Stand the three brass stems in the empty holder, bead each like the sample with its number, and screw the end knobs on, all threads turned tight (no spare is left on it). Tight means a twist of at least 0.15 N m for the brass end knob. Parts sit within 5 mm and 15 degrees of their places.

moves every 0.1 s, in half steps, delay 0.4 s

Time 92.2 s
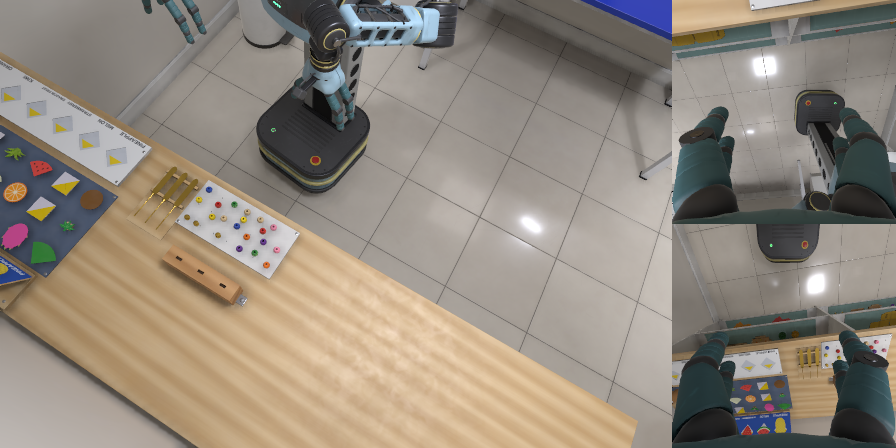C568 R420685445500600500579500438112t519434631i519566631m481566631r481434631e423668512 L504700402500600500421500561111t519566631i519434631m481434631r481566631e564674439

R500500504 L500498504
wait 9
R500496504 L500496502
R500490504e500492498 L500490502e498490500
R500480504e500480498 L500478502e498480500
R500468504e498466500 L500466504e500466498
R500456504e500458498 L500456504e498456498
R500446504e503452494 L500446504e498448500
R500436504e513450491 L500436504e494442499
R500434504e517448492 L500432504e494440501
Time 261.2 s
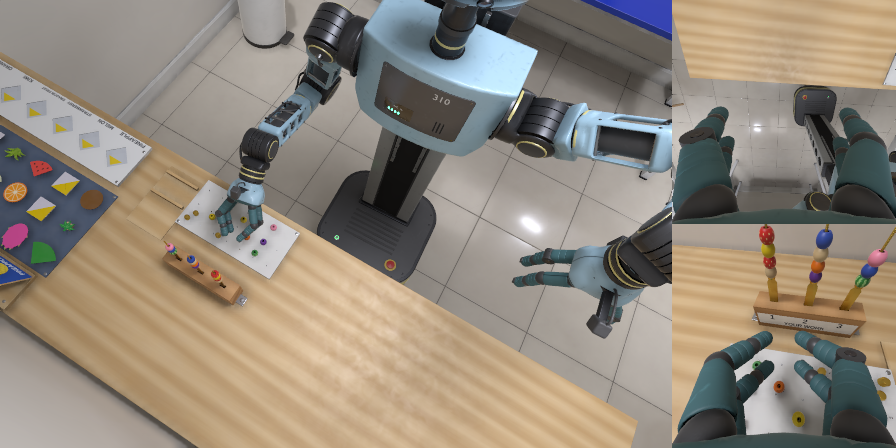C568 R455752344472556422406500533022t519481631i519519631m481519631r481481631e506737454 L597656287500600500411500546111t519566631i519434631m481434631r481566631e649631334

R500504502
hold
hold
hold
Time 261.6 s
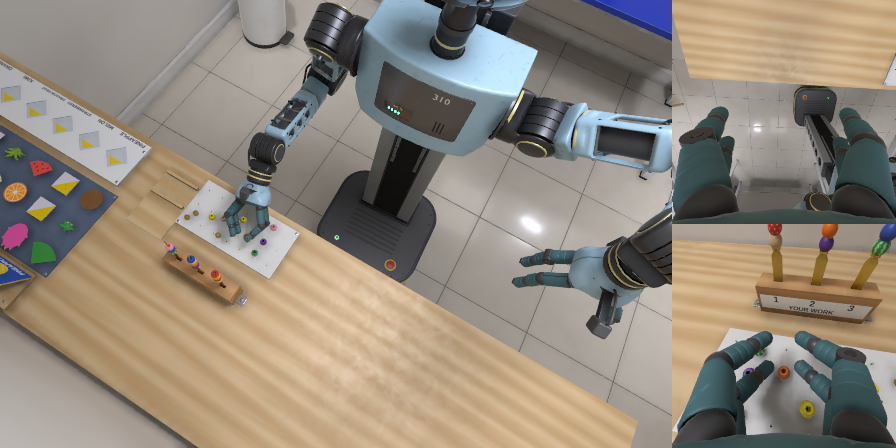C568 R456758345473554421406500533022t519481631i519519631m481519631r481481631e508736456 L597657287500600500411500546111t519566631i519434631m481434631r481566631e649631334

R500506502500488502500
R502512504500478502500
R501518506500470502500e413474539
R501520506498470500500e412470535
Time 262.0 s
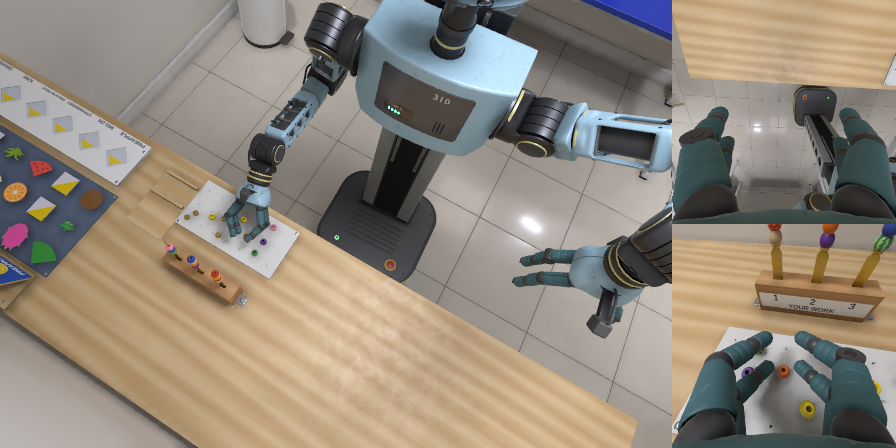C568 R456759345473554421406500533022t519481631i519519631m481519631r481481631e508736456 L597656287500600500411500546111t519566631i519434631m481434631r481566631e649631334

R500518502498478500500e433476521
R500516500e467488507
R500510498500496500500e488496499
Re496500498
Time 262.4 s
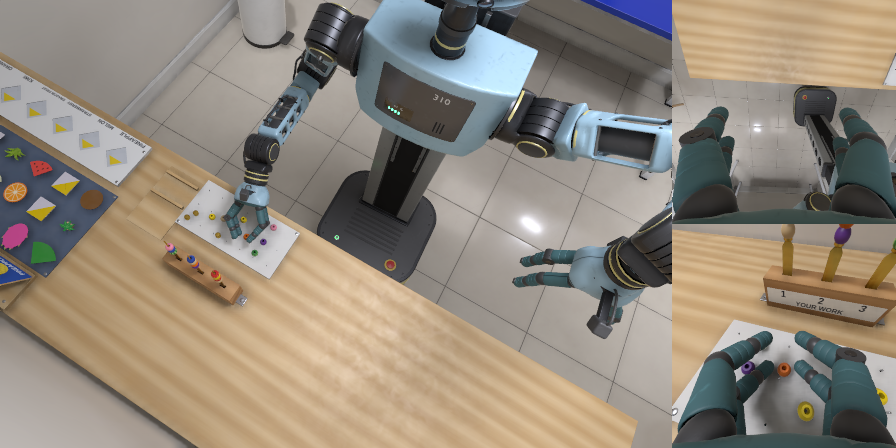C568 R457761345482554418402499521022t519481631i519519631m481519631r481481631e501734459 L597657287500600500411500546111t519566631i519434631m481434631r481566631e649631334

hold
hold
hold
Rt500506500i500495500m500495500r500504501
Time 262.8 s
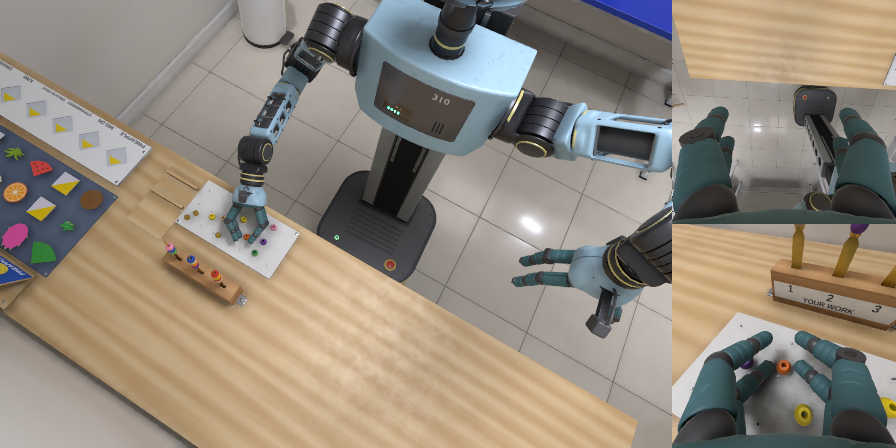C568 R457763345488554416401499514022t519481631i519519631m481519631r481481631e492731462 L597656287500600500411500546111t519566631i519434631m481434631r481566631e649631334

hold
R502500504t500506500i500495500r500504500
Rt500506500i500495500m500495500r500506500
Rt500506499i500495500m500495500r500506499
Rt500506500i500495500m500501500r500502500
Rt500506500i500495500m500501500r500501499
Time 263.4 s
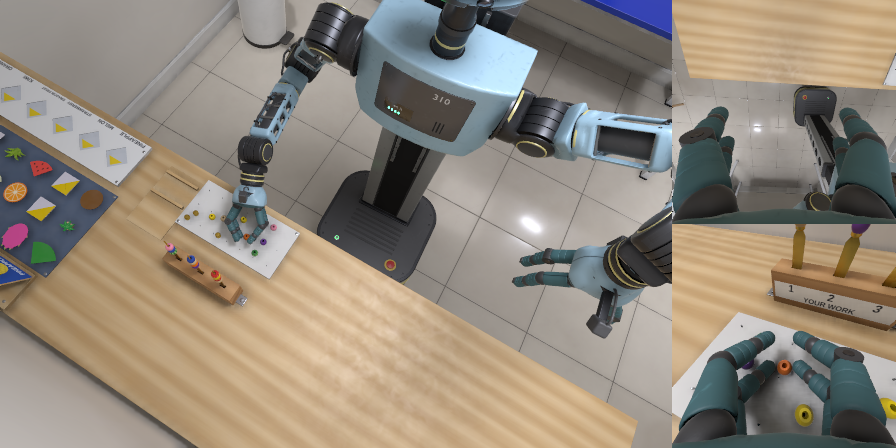C568 R457763345488554416401500514015t519485631i519516631m481517631r481482631e492731462 L597656287500600500411500546111t519566631i519434631m481434631r481566631e649631334

Ri500495500
Ri500495500
Rt500502498i500496498m500495498r500506498
Rt500503498i500495497m500493498r500508498
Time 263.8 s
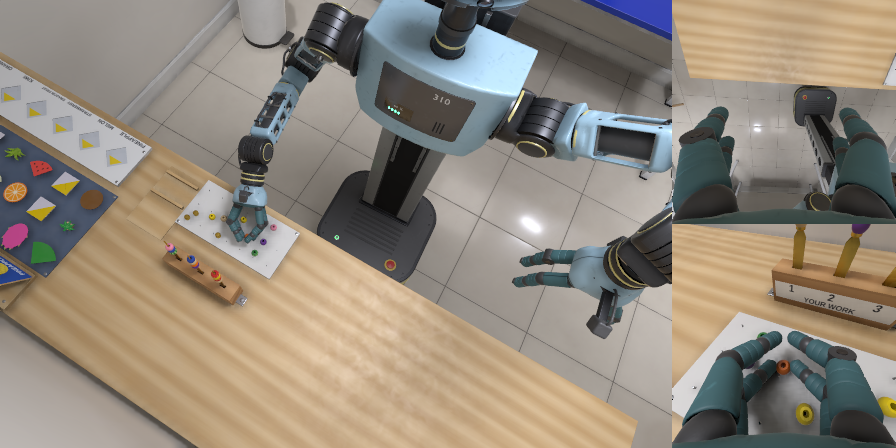C568 R457763345488554416401500514003t519492631i519511631m481514632r481484632e492731462 L597656287500600500411500546111t519566631i519434631m481434631r481566631e649631334

Ri500496497m500494498
Rt500504499i500496498m500494498
Rr500507498
hold
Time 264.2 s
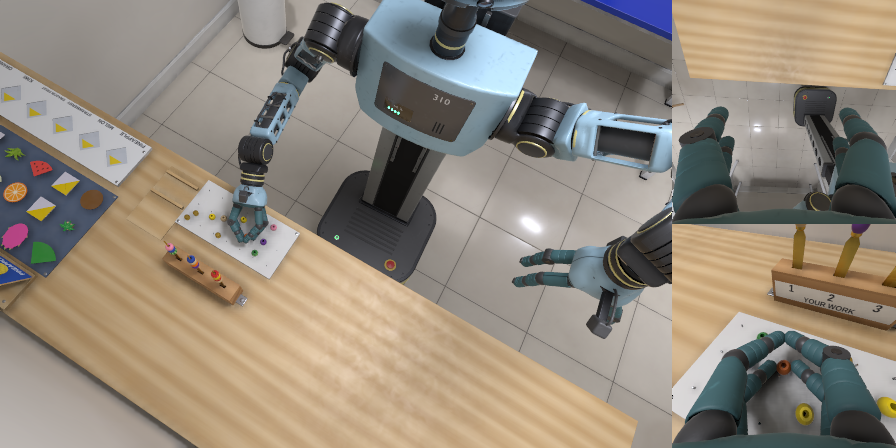C568 R457763345488554416401500514000t519494632i519508632m481515631r481484631e492731462 L597656287500600500411500546111t519566631i519434631m481434631r481566631e649631334

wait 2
R498494500
R498486502t500502498
R496466502i500496498
R494446501498504500500
R476426497492516501500t500502499
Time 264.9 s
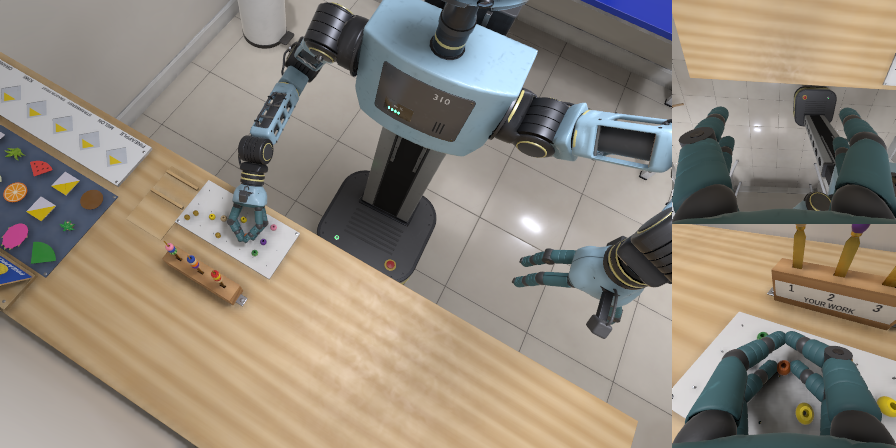C568 R457763345488554416401500514000t519495631i519508631m481514631r481485631e492731462 L597656287500600500411500546111t519566631i519434631m481434631r481566631e649631334

R456416493486528502500
R441414492481538504500
R435414491481540506500
R427410490489538505500
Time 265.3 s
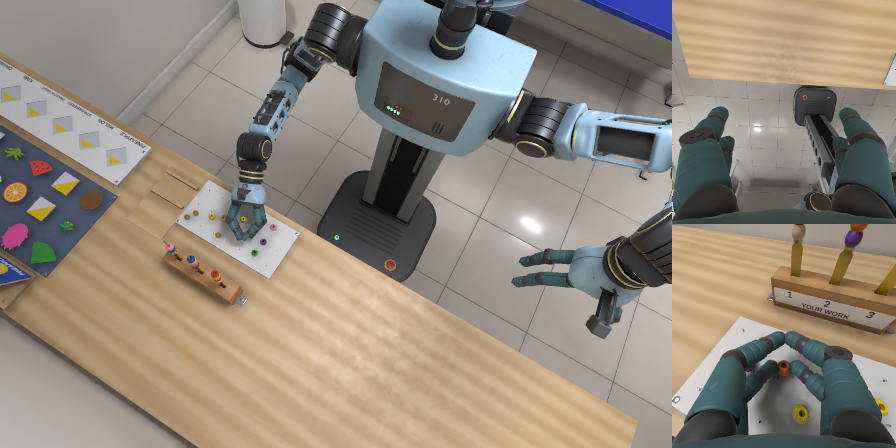C568 R456759345488554417401500514000t519495630i519508631m481514631r481485631e492731462 L596656287500600500411500546111t519566631i519434631m481434631r481566631e649631334

R421404485498532502500
R415400483508526497500
R414400479515520492500
R419410469515514492500
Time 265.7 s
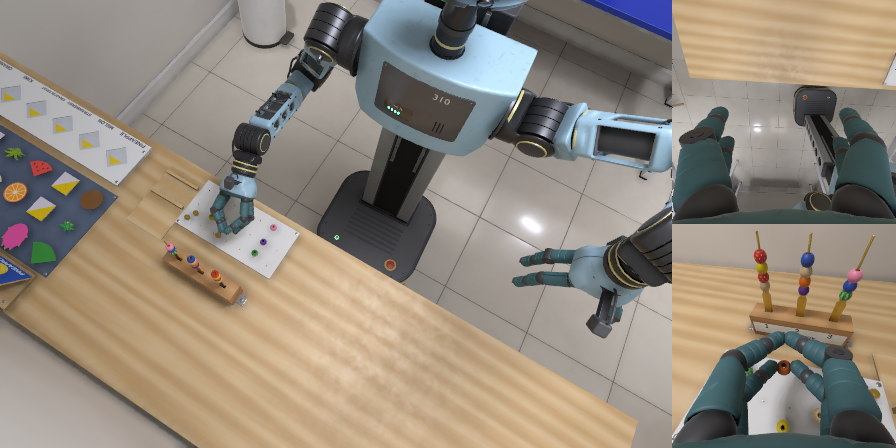C568 R447745344471546416405500532000t519495630i519508630m481514631r481485631e498735456 L597656287500600500411500546111t519566631i519434631m481434631r481566631e649631334

R428424458513508493500e398472405
R447446454e423472427
R464464460i500497499
R482484476
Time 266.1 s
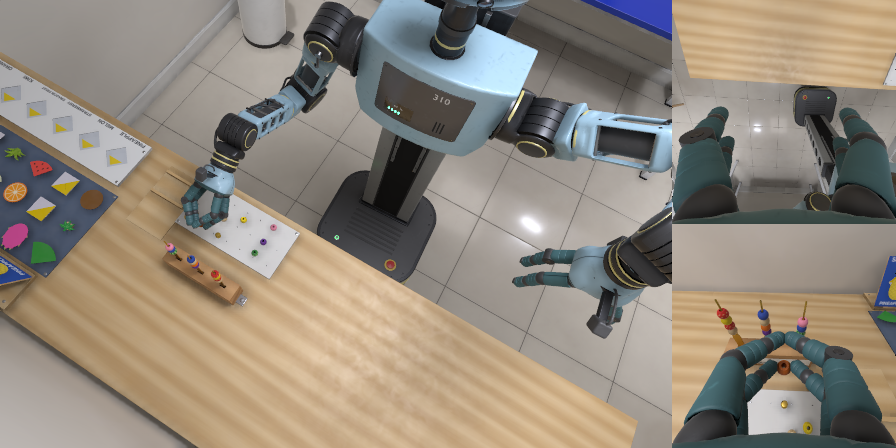C568 R433728341459548423412500547000t519495630i519508630m481514631r481485631e491739440 L597656287500600500411500546111t519566631i519434631m481434631r481566631e649631334

R493496487
hold
R500502500
hold
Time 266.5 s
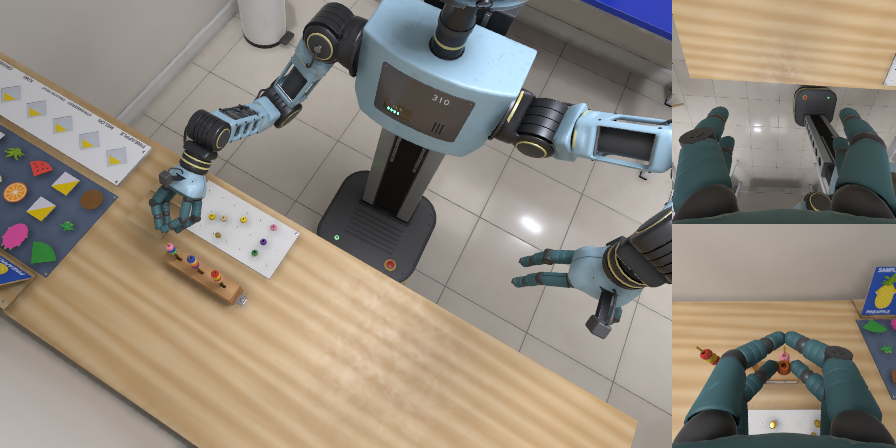C568 R422717333458554427414500550000t519495630i519508631m481514631r481485631e475734425 L596656287500600500411500546111t519566631i519434631m481434631r481566631e649631334

R500502502t500502499
hold
hold
hold
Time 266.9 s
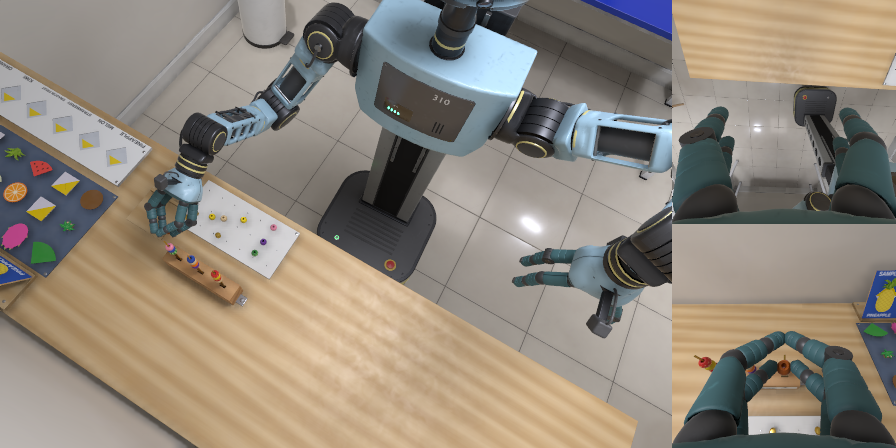C568 R422717331458554427414500550000t519495630i519508631m481514631r481485631e475734425 L597656287500600500411500546111t519566631i519434631m481434631r481566631e649631334

R491502487
R483504474
R483506472
R488506481
R495510493
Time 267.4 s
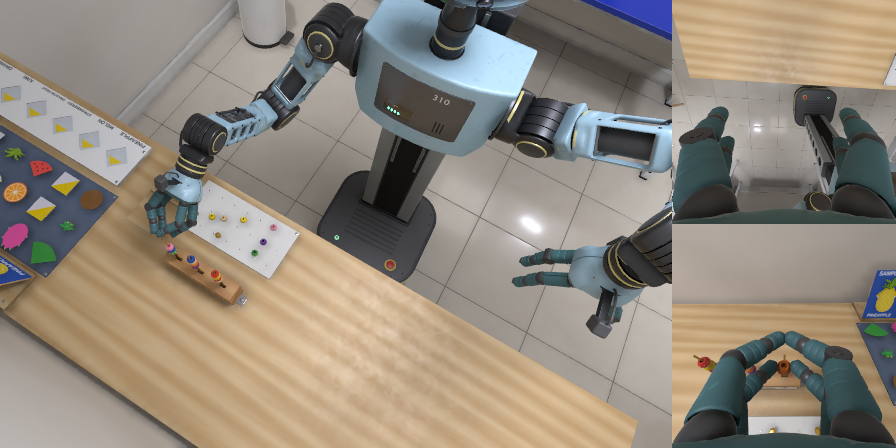C568 R421718331458554427414500550000t519495630i519508631m481514631r481485631e475734424 L597656287500600500411500546111t519566631i519434631m481434631r481566631e649631334

R498514500
R500526502
R500536502
R500542500
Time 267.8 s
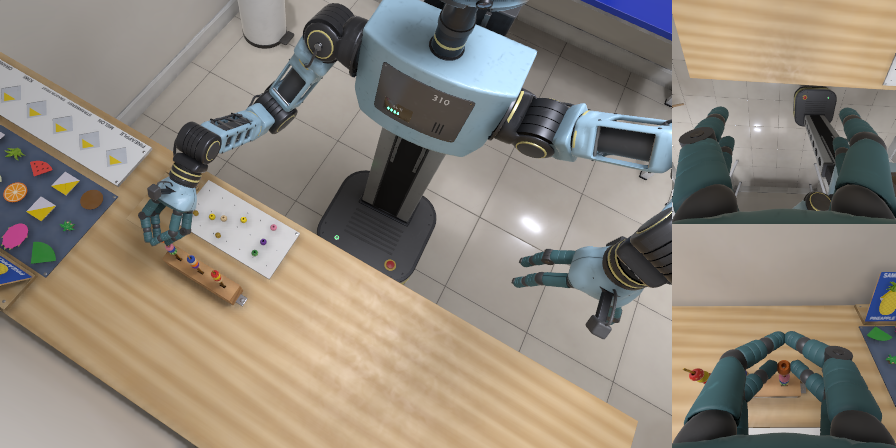C568 R419719327458554427414500550000t519495630i519508631m481514631r481485631e474733421 L596657287500600500411500546111t519566631i519434631m481434631r481566631e649631334

R500540500
R502528502
hold
hold
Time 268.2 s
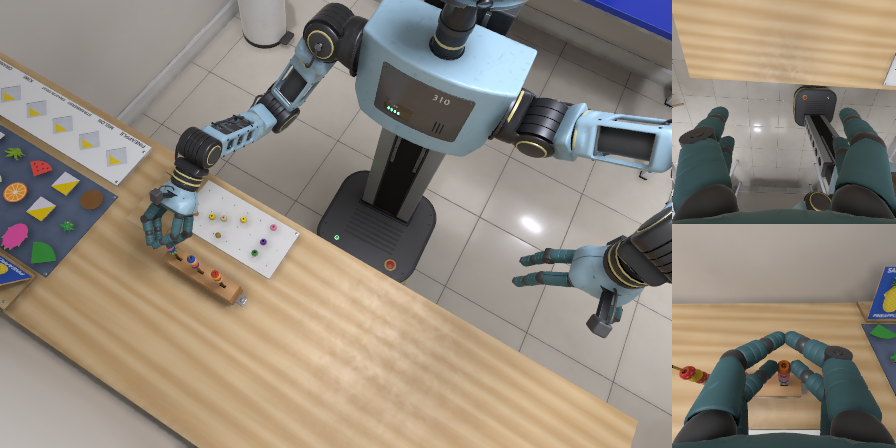C568 R418724327458554427414500550000t519495630i519508631m481514631r481485631e475734422 L597656287500600500411500546111t519566631i519434631m481434631r481566631e649631334

R500500502
hold
hold
hold
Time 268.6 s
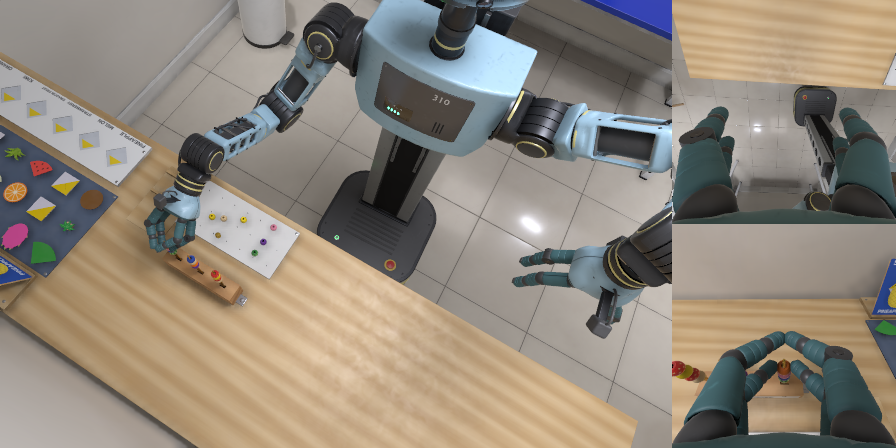C568 R419728327458554427414500550000t519495630i519508631m481514631r481485631e477735424 L597656287500600500411500546111t519566631i519434631m481434631r481566631e649631334

R502500504t500499500i500499499m500496499r500505498
Rt500493500i500506500m500500499r500501499
R505500511t500487501i500511501m500504500r500497500
R519498530t500487501i500512501m500504500r500496500
R537500552500502498500m500504500r500496500e523510547
R567514553506502497500i500504500m500502500
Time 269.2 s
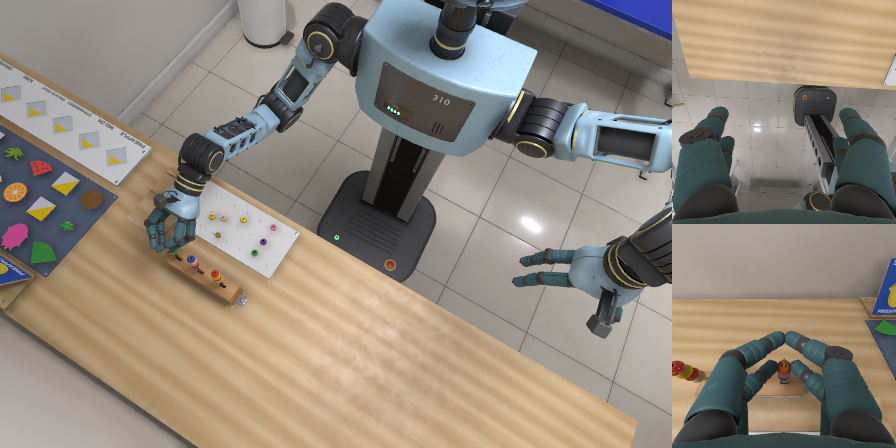C568 R419728327458554427414500550000t519494631i519508631m481514631r481485631e477735424 L597656287500600500411500546111t519566631i519434631m481434631r481566631e649631334

R592536540513500493500t500499500
R611558518517500490500t500501500i500499500
R617568500517500490500
R619574495507500495500
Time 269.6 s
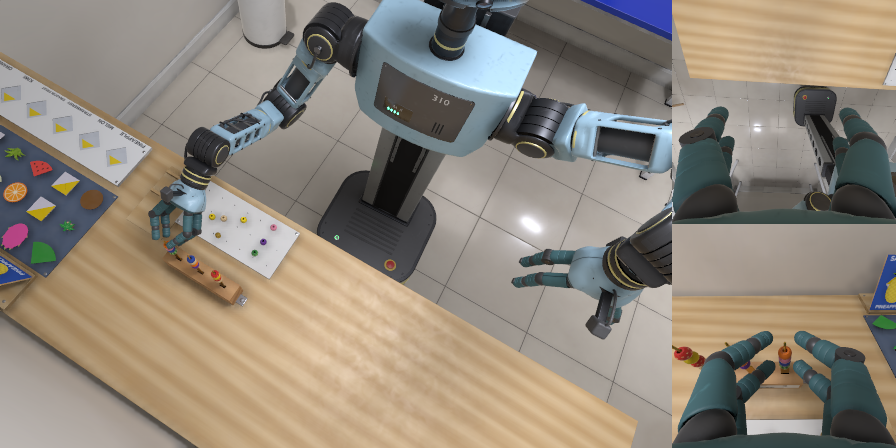C568 R422728332457554428414500551023t519480631i519519631m481519631r481482631e480736428 L596656287500600500411500546111t519566631i519434631m481434631r481566631e649631334

R619574495496500502500e587512548
R613574500485500506500
R602574501483500508500
R572570504487498507500
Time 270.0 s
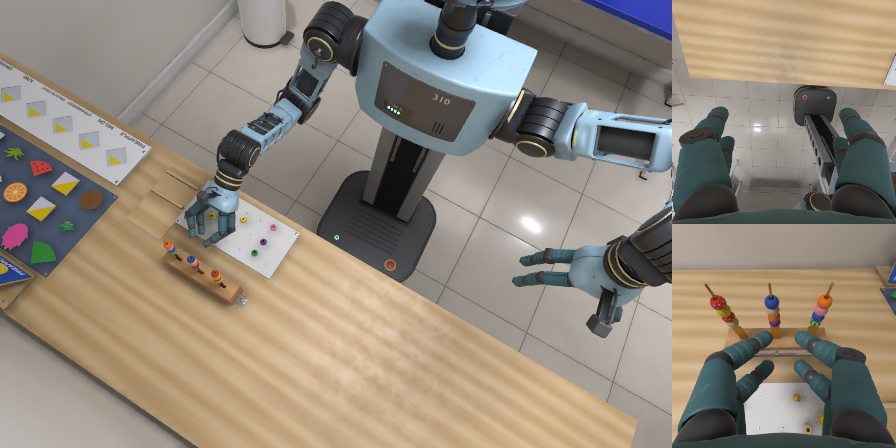C568 R441738335460562433414499551022t519481631i519519631m481519631r481481631e489739433 L597656287500600500411500546111t519566631i519434631m481434631r481566631e649631334

R540562502491498505500
R514542501
R502526502
R500510502
